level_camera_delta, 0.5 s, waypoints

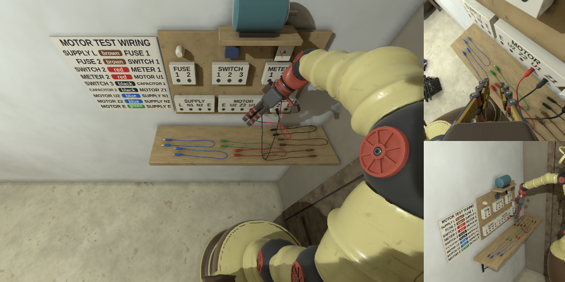R 164 510 491, -41 91 12, 63 19 75, 25. Base. Camera 742, 0 81 59, 100 0 0

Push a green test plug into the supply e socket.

R436618506510440472500 B500500500
